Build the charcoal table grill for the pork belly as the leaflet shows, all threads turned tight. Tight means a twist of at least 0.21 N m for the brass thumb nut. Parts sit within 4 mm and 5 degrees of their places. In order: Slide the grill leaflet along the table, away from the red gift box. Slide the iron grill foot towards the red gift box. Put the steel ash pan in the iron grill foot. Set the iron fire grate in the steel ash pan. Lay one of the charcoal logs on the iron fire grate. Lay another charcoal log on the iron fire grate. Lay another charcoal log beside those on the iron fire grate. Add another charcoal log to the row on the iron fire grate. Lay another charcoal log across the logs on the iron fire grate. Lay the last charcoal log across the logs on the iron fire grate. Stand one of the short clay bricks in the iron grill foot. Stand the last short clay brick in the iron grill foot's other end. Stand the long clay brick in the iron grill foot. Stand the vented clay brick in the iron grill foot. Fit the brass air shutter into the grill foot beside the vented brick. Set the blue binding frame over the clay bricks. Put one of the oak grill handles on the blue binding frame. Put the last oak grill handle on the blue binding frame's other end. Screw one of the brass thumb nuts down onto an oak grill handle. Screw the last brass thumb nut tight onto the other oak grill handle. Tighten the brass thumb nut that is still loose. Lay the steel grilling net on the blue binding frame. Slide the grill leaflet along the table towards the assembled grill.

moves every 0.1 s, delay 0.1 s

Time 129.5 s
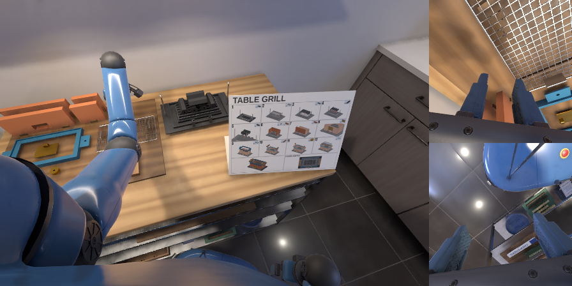C554 R556692253500600500403500523094e539636175 L389645400469595502469492405038e426616328

L445473504505474508500
L443478504504474509500
L446482503503475508500
L457489502502480507500
L470497501501487505500
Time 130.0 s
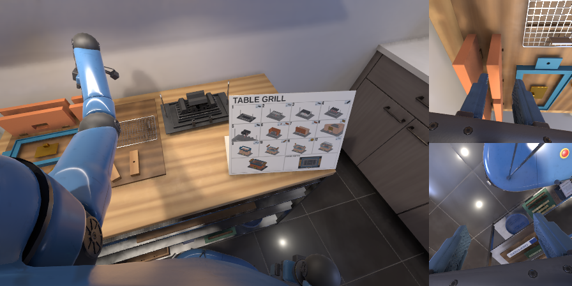C554 R556692253500600500403500523094e539636175 L361633402457590491517498401038e414595335

L484505501501492503500
L493509500501496502500
L498507500
hold
L501501500500500500500
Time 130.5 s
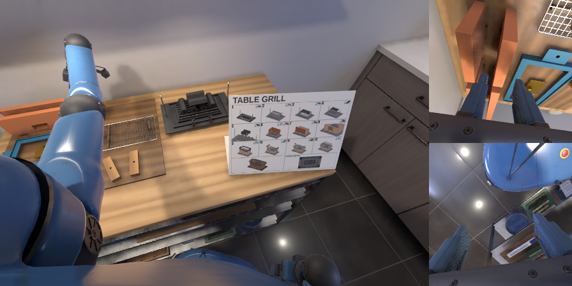C554 R556692253500600500403500523094e539636175 L354635402455588487527500404038e412589336

hold
L500500500
L500501500
L501504500
L501505500500499500500
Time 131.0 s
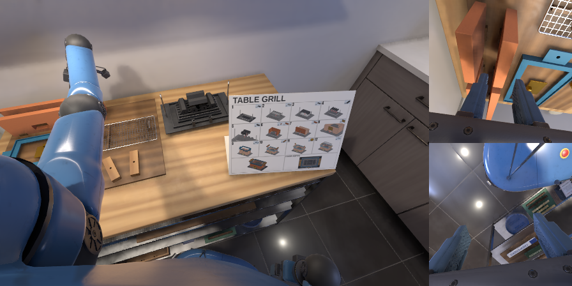C554 R556692253500600500403500523094e539636175 L354636402455588487527500404038e412589336

L501505500
L500505500
L500506500
L500506500
L500505500
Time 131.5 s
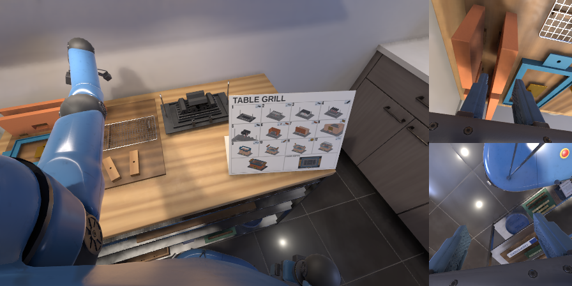C554 R556692253500600500403500523094e539636175 L355639402455588487528500404038e412589336

L500505500
L500505500
L500505500
L500505500
L500505500
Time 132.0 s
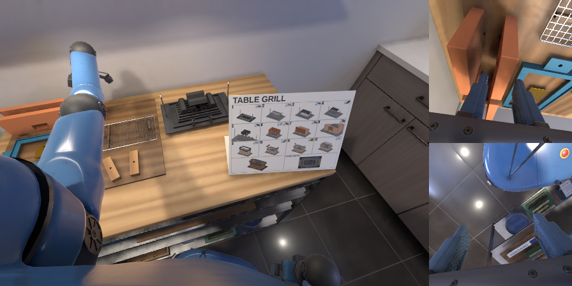C554 R556692253500600500403500523094e539636175 L355642402455588487528500404038e412589336

L500505500
L500505500
L501503500
L501501500
L500500500
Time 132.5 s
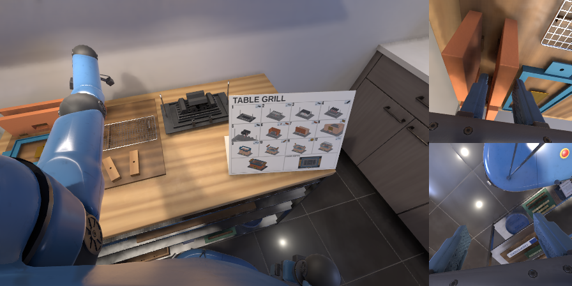C554 R556692253500600500403500523094e539636175 L355644402455588487528500404038e412589336

hold
L500499500500500500472
hold
L500500500
hold
hold
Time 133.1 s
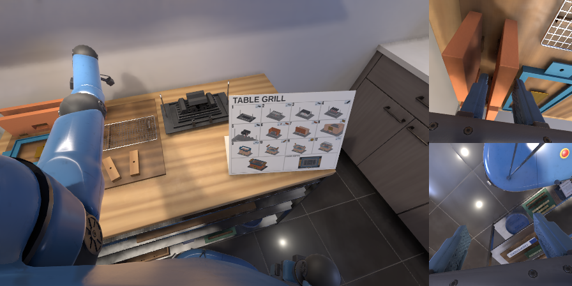C554 R556692253500600500403500523094e539636175 L355645402455588487528500404031e412588337

hold
L500498499
L500489499
L500479500
L502475500
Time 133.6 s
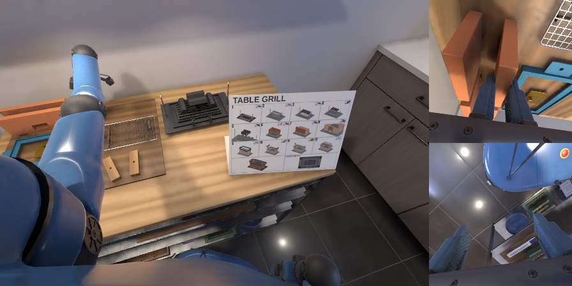C554 R556692253500600500403500523094e539636175 L355642402455588487528500404019e412589336

L506474499
L517474500
L529474500
L541474500500500500500
L548474501500501500500
